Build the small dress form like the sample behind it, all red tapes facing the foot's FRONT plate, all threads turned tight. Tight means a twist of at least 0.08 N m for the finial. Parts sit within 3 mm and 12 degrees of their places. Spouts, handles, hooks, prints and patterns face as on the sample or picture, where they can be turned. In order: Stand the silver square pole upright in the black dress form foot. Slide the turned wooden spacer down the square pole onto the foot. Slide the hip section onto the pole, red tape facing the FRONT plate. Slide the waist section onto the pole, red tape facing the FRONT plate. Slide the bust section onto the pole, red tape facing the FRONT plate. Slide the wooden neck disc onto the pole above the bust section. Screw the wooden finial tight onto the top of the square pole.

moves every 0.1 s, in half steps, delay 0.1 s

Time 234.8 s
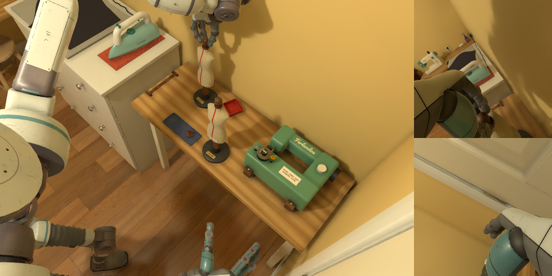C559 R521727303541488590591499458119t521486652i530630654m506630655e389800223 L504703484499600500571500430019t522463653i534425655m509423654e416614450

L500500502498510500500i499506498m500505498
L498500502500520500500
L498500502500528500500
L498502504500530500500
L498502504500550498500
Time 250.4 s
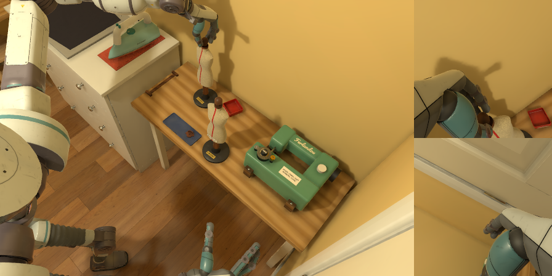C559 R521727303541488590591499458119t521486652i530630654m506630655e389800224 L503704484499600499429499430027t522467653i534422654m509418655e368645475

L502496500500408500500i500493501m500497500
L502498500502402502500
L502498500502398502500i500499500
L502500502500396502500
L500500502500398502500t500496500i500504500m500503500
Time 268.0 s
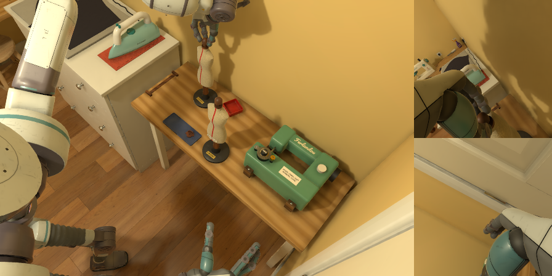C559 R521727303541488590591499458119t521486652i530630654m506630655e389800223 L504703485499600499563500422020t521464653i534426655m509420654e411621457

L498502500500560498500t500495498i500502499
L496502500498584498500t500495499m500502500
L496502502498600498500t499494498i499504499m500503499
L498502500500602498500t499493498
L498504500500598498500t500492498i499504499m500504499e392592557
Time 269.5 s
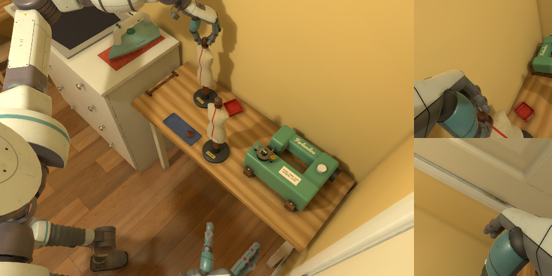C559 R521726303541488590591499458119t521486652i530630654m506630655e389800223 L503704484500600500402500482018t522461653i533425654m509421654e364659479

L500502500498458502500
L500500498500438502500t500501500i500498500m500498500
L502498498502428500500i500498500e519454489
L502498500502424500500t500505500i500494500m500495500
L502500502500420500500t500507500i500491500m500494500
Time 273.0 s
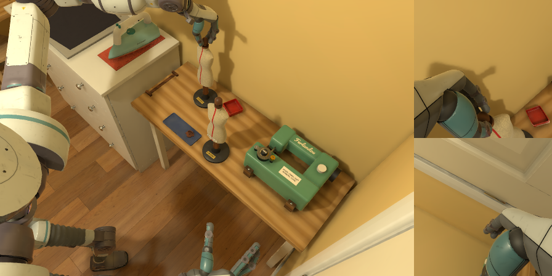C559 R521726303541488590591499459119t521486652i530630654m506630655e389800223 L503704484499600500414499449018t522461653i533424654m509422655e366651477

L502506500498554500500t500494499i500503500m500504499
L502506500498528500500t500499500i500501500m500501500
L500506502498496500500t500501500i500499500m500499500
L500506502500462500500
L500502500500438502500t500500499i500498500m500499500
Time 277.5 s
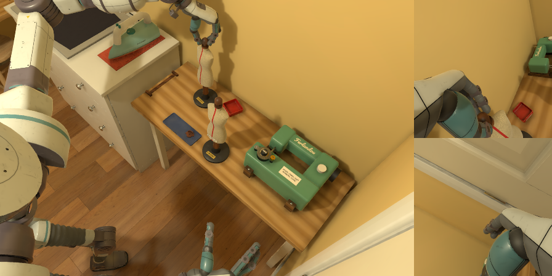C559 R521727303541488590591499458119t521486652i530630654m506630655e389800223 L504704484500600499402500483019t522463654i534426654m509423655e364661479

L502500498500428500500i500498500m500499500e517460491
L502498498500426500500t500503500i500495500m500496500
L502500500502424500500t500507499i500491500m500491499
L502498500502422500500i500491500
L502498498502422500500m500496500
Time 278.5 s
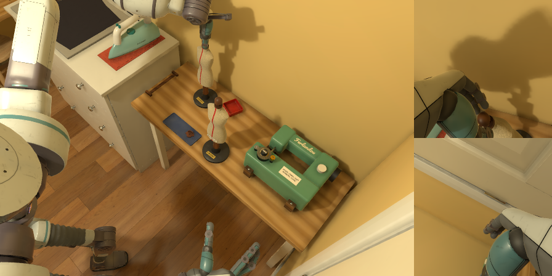C559 R521726303541488590591499458119t521486652i530630654m506630655e389800224 L503704485501600499507499400037t521471653i534414654m509413655e392625465

L500500500500416502500t500496500i500504500m500505500
L500498500500442502500t500496500m500505500
L500498500500474502500t500497500i500504500m500505499
Lt500497500i500504500m500505499
Lt500497500i500504500m500505500
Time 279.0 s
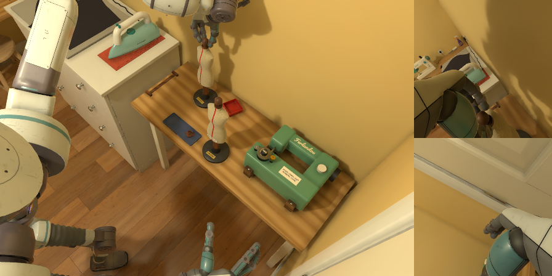C559 R521727303541488590591499458119t521486652i530630654m506630655e389800224 L504704485501600500565499424028t521467653i533418654m509419655e411620457

L498500502t500497500i500504500m500504500
Lt500497500i500504500m500504500
Lt500501500i500504500m501500500
Li500504500
Lt500497500i500500499m500501500
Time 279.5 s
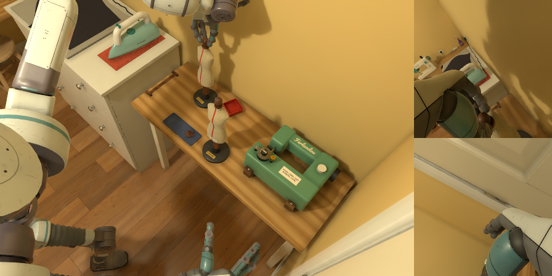C559 R521727303541488590591499458119t521486652i530630654m506630655e389800223 L503704485500600499565499424021t522465653i533424655m509424655e411620457

Lt501492499i500500499m499503499
Lt501489497i500502499m499505498
hold
Lt500492498i499505499m500505498
L500500500500504500500
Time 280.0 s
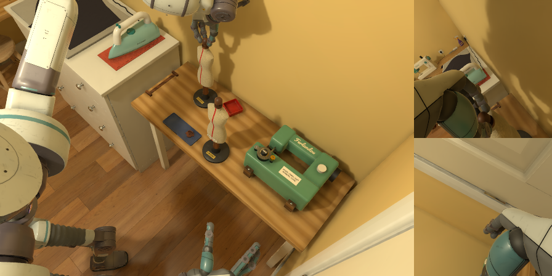C559 R521727303541488590591499458119t521486652i530630654m506630655e389800223 L503704485500600499565499424018t522462653i534424654m509424654e411620457

L498500500500514500500
L498502500498524500500t500491498
L498502500498530500500
L496502502500538500500t500490498m500505498
L498504502500566498500
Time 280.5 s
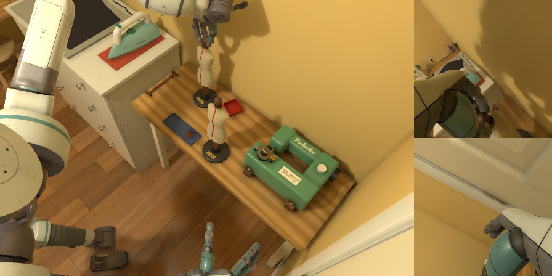C559 R521727303541488590591499458119t521486652i530630654m506630655e389800223 L503704485500600499552499415018t522463653i534424654m509424654e407620458

L498504500500592498500e398544552
L496504502500602500500
L498506502500600498500
L500506500500592498500
L502506500500584498500e417588539
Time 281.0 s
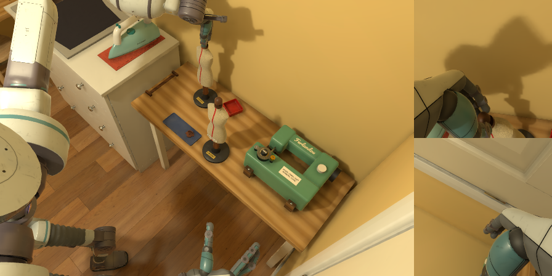C559 R521726303541488590591499459119t521486652i530630654m506630655e389800223 L503704485499600499476499403018t522462653i534424654m509424654e383632470

L502508500498578500500e432558522
L500508502498572500500e447546515
L500506502498560498500t500494498i499503499m500503499e461550516
L500506502498534498500t500499500i500501500m500501500
L500506502500504500500t500501500i500499500m500499500
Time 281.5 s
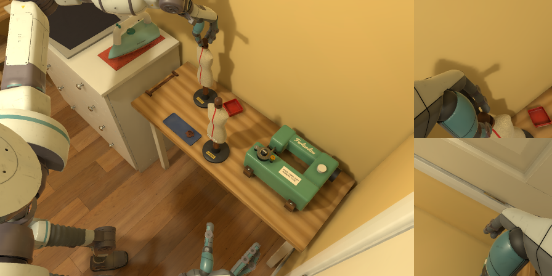C559 R521726303541488590591499458119t521486652i530630654m506630655e389799223 L503704484499600500419499441018t522463653i533424654m509424654e366648476

L502504500500474500500
L502502498498450500500i500499500m500498500e529470492
L502498498500432500500t500501500i500499500e545458487
L502498500500422500500t500503500i500496500m500496500
L504496500500416500500t500508500i500491500m500492500
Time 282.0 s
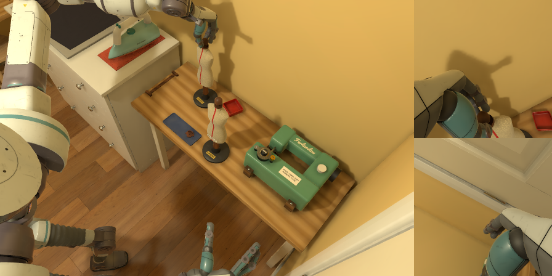C559 R521727303541488590591499458119t521486652i530630654m506630655e389800223 L503705484500600499439499421022t522465653i534422654m509422654e371644475

L504496500500412502500m500492500
L504496498500410502500t500503500
L502498500500410502500
L502498500500410502500
L502498502500410502500t500497500i500501500m500501500
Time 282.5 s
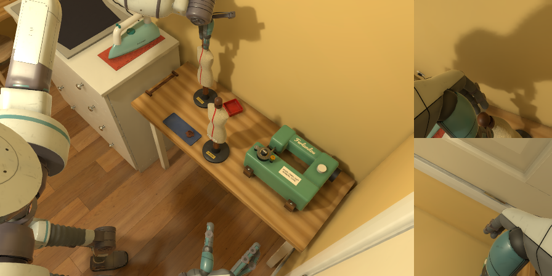C559 R521727303541488590591499458119t521486652i530630654m506630655e389800224 L503704485501600498516498401037t521471653i534414654m509413654e395624464

L502498500500422504500t500493500i500504500m500505500
L500500500500440504500
L500500500500466502500t500495500i500504500m500505500
Lt500496500i500504500m500505500
Lt500496500i500504500m500505500
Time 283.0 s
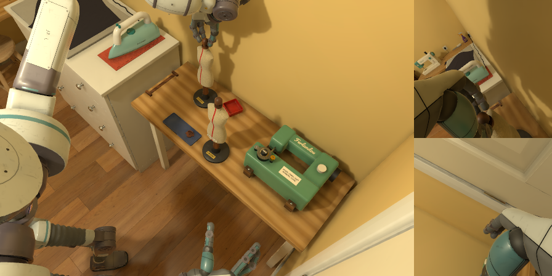C559 R521727303541488590591499458119t521486652i530630654m506630655e389800223 L504704485500600499571499429026t522464653i534418654m509418654e413620456

Lt500496500i500504500m500505500
Lt500501500i500505500m500499500
Li500505500
Li500505500
Lt500495499i499500500m500502500
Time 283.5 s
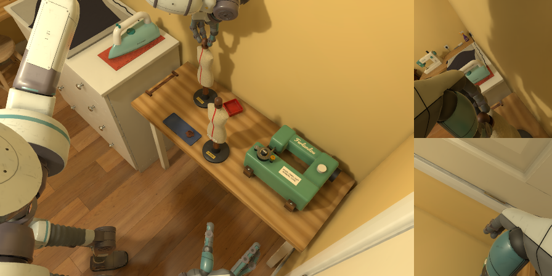C559 R521727303541488590591499458119t521486652i530630654m506630655e389800223 L503704485500600499571499429021t522464654i534424655m509420655e413619455

Lt500491498i499500499m500504499
hold
Li500502499
Lt501492498i500504499m500505498
Lt501485496i499507498m499508497
L500500500502504498500t502478493i498510497m499511496
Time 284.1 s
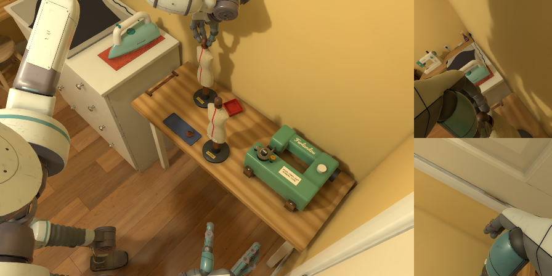C559 R521727303541488590591499458119t521486652i530630654m506630655e389800223 L503704485500600498571499429018t522461653i534424654m509421654e413619455

L500500498502516498500
L500502498500532500500
L500502500500546500500i499510497e457508521
L498502500500554500500t502478492i499511496m500511495
L498504500500548500500t502475491i498512496m500513495
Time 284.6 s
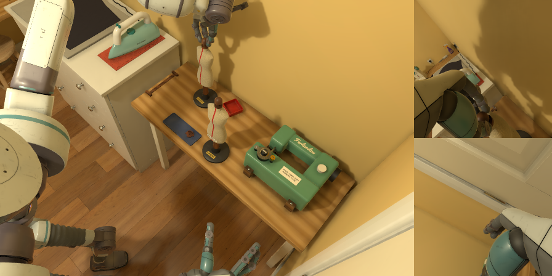C559 R521727303541488590591499458119t521486652i530630654m506630655e389800223 L504704485500600499549499413016t522460653i534425654m508422654e408620458

L500504498500542500500t502472490i498513496m500515494
L502502498500544498500
L500502500500546498500
L498504500500544500500
L498504500500538500500
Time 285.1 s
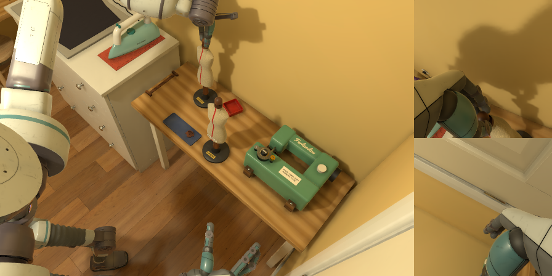C559 R521727303541488590591499458119t521486652i530630654m506630655e389800223 L504704484500600500508500400015t523459653i534426654m509422654e395623464

L500504500498530500500
L500504500498522500500
L500504502
hold
hold
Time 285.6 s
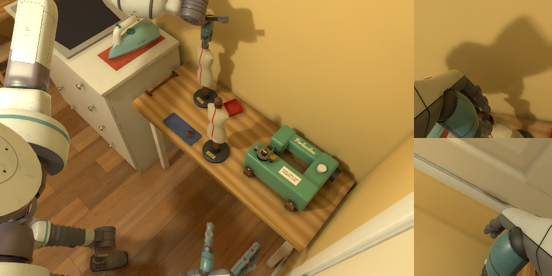C559 R521726303541488590591499458119t521486652i530630654m506630655e389800223 L503704484499600499487499401015t524459653i535426654m509423654e387628467

L500504500500522500500e473526516
L500504502500540500500
L498504502500528498500
L498504502498510498500t498472490i497513495
hold
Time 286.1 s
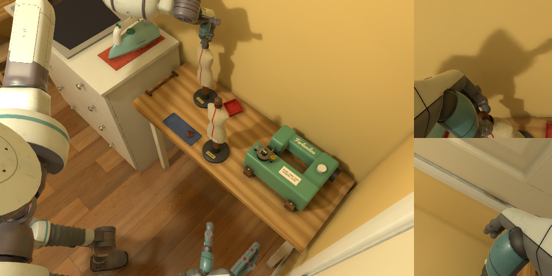C559 R521726303541488590591498458119t521486652i530630654m506630655e389800223 L503704484500600500469500405015t525459653i535426654m509423654e381633470

hold
hold
hold
L500504502500520500500
L500504502500538500500
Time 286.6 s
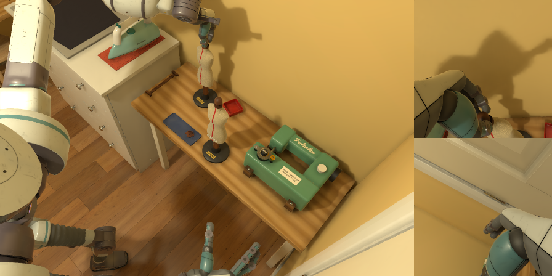C559 R521727303541488590591499458119t521486652i530630654m506630655e389800223 L504704484500600499466499406015t524460653i534426654m509423654e380634471

L498504502500528500500
L498504502500510500500
Lt497472489
hold
hold
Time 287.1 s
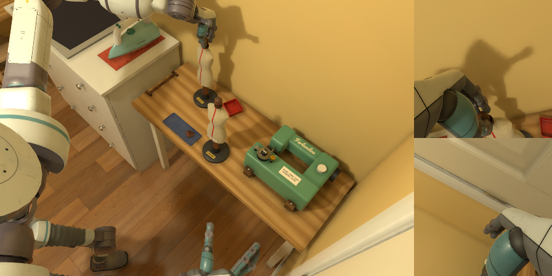C559 R521727303541488590591499458119t521486652i530630654m506630655e389800223 L503704484500600500451500413015t524459653i534426654m509423654e375639473

hold
Lt498483494i498508497m499508496
Lt499497499i500501499m500502499
Lt500501500i500499500m500499500
hold
Lt500501500i500499500m500499500
Lm500499500
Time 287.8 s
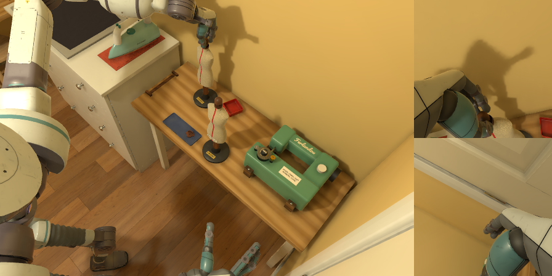C559 R521727303541488590591499458119t521486652i530630654m506630655e389800223 L503704484500600500451500413019t524462653i535424654m509421654e375639473

Lt500503500i500496500m501496500
Lt498508500i500491500m501492500
Lt497510500i499489500m500491500
Lt498506500i499493500m500495500
Li499498500m500499500
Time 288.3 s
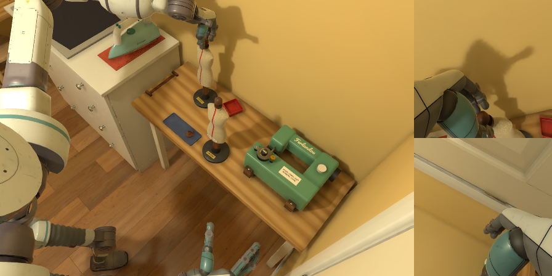C559 R521727303541488590591499458119t521486652i530630654m506630655e389800223 L503705484500600500451499413037t522470653i534414654m509413654e375639473

Lt499500500m500501500
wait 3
L500500500500496500500
L500498500500474500500
L500498502500448500500
L504498500500426500500
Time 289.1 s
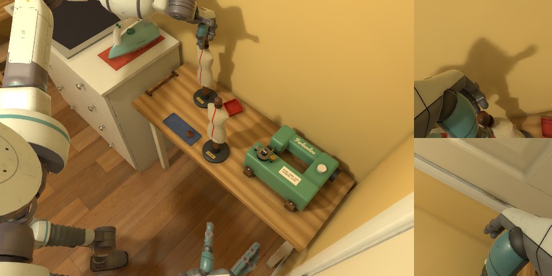C559 R521726303541488590591499458119t521486652i530630654m506630655e389800223 L503705485500600499458499409038t521471653i533413654m509413654e377637472

L504498498500410500500
L502498498500402502500
L502500500500400502500t500499500m500501500
L502500500500412502500t500495500i500503500m500505500
L500498500500430502500
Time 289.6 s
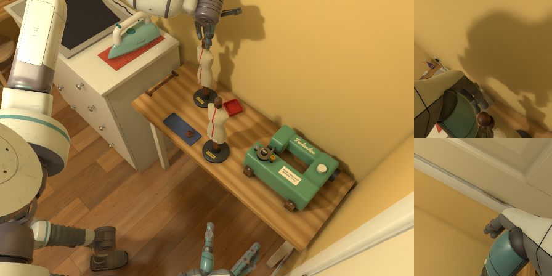C559 R521727303541488590591499458119t521486652i530630654m506630655e389800224 L503704485501600499539499408038t521471653i533413654m509413654e402621460

L500498502500460502500t500495500i500504500m500505500
Lt500496500i500504500m500505500
L498500500t500496500m500505500
L498500500500502500500t500496500i500504500m500505500
Lt500499500i500504500m500505500
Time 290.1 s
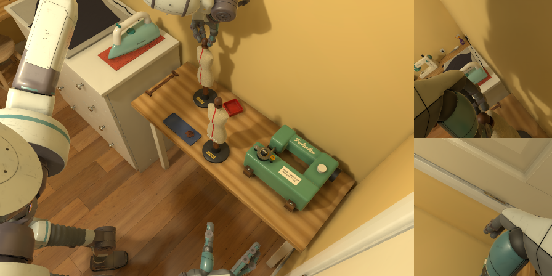C559 R521727303541488590591499458119t521486652i530630654m506630655e389800223 L503704485500600499567499425024t522464653i533419654m509421654e412620456

Lt500501500m500499500
Li500504501m500499500
hold
Li500505500
Li500507500
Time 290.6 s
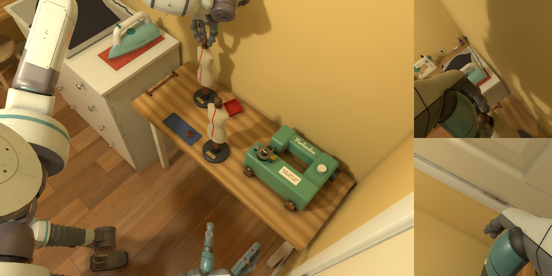C559 R521727303541488590591499458119t521486652i530630654m506630655e389800223 L503704485500600499566499425022t522465653i533424655m509422655e411619456

Lt500494499i500503499m500503499
L502502498500502500500t501485496i499505497m499507497
L502502498500506500500t502477493i498509496m499510496e496506506
L500502500500512500500t503475492i498512496m499511496
L500502500500526500500m500511496
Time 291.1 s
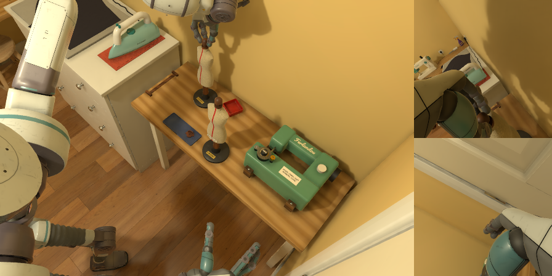C559 R521727303541488590591499458119t521486652i530630654m506630655e389800223 L503704485500600499565500424017t522462653i534427654m509423654e411620457

L500502500500540500500i498511496
L498502500500544500500t502474491i497513495m500513495
L500504500498540500500t500471489i497515494m499513494
L500504500498532500500t499468487i496517493m499514493
L502502500500526500500t497468488
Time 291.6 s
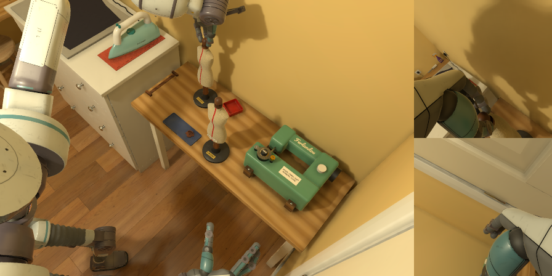C559 R521726303541488590591499458119t521486652i530630654m506630655e389800223 L503704485499600499537499407014t527461653i534427655m508426654e402621460

Lt496469488m500513494
L500502500500506498500t495469488i497519493
hold
Lt493470488
Lt496477492i498514495m500509496
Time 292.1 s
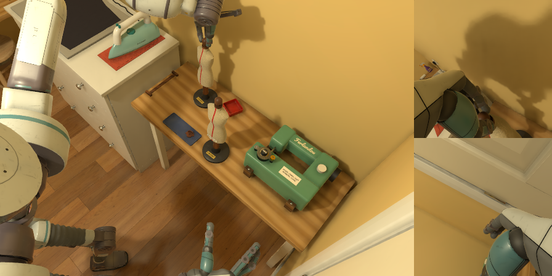C559 R521727303541488590591499458119t521486652i530630654m506630655e389800223 L503704485500600499526499403014t528460653i534426655m507426653e399622462

Lt498492498i499505499m500503499
Lt500501500i499500500m500499500
Li499499500
Lt499501500m500499500
Li500499500m500499500
Lt499502500i500497500m500497500
Lt497506500i500491499m501493500
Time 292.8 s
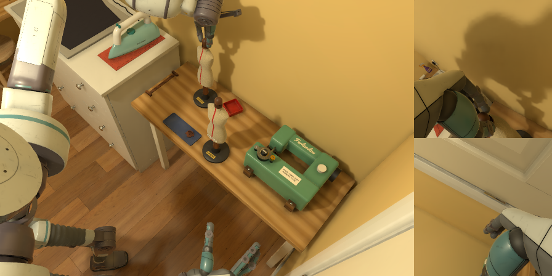C559 R521727303541488590591499458119t521486652i530630654m506630655e389800223 L503704485500600499525499403019t529463653i533424655m507423654e398622462

Lt494511500i500489499m501487500
Lt495509500i500491500m501491501
Lt496504500
hold
Lm501500500
Lt499500500
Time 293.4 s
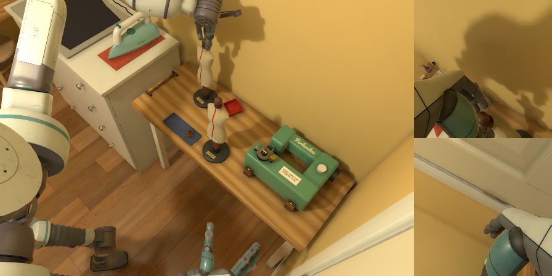C559 R521727303541488590591499458119t521486652i530630654m506630655e389800223 L503704485500600499525499403040t522472653i533412655m509412655e398622462

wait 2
L500490500t500503500i500497500m500497500
L500478500t500506500i500494500m500494500
L500460500
L494448496t500501500i501500500m500499500
L474452474503500492500t500502500i500498500m500498500e456494505
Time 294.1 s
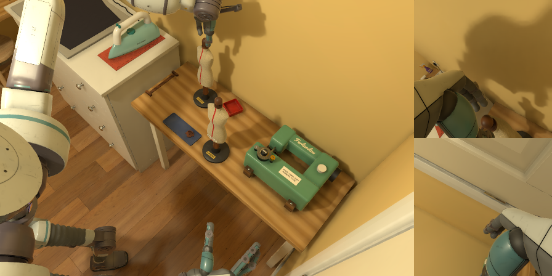C559 R521727303541488590591499458119t521486652i530630654m506630655e389800223 L503698485500600499525499403051t521478653i533406655m509406655e398621461

L449464453505500484500t500505500i500495500m500495500
L432480437505502480500t500509500i500491500m500491500
L424488431505502478500t500508500i500492500m500492500
L425496427505502478500
L429498427503502478500t500503500
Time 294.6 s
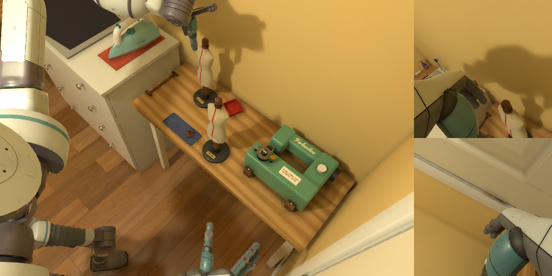C559 R521726303541488590591499459119t521486652i530630654m506630655e389800223 L489691470517598504524500403067t521485653i534398655m509398655e378623465

L434498434503502480500
L440498442503502484500
L457498459503502490500
L474500474500500494500
L489502487
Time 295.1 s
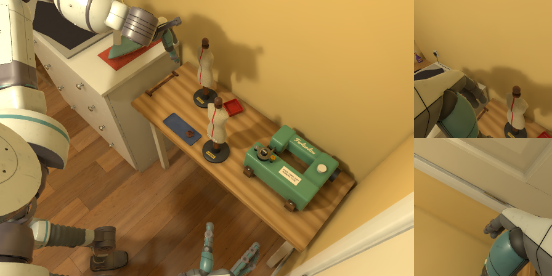C559 R521726303541488590591499458119t521486652i530630654m506630655e389800223 L474689455533594508522500402070t521487653i533397655m509397655e358631468

hold
hold
hold
hold
hold
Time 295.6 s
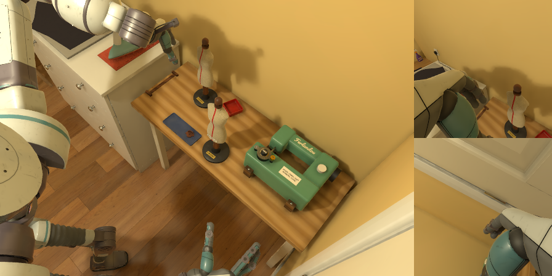C559 R521727303541488590591499458119t521486652i530630654m506630655e389800223 L473690454533594507522499403070t521487653i533397655m509397655e357631468

hold
hold
hold
hold
hold
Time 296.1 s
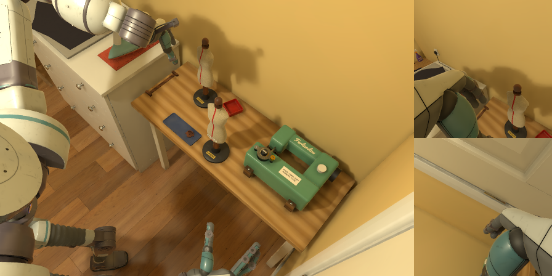C559 R521727303541488590591499458119t521486652i530630654m506630655e389800223 L473690454533594507522499403070t521487653i533397655m509397655e357631468

done
